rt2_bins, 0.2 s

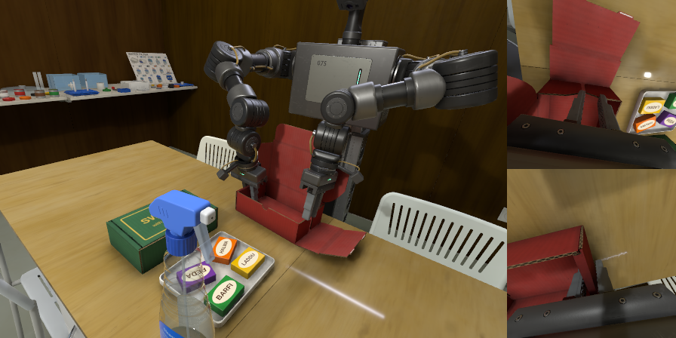R 506 -82 24, -25 3 -97, -11 -99 0, 17. L 538 128 69, 19 -3 -98, 97 -12 19, 24. Base. Camera 1119 316 457, -76 -50 -42, -57 82 7

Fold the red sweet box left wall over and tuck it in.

0 128 128 133 128 128 128 199 128 128 128 128 128 128 197 128 128 128
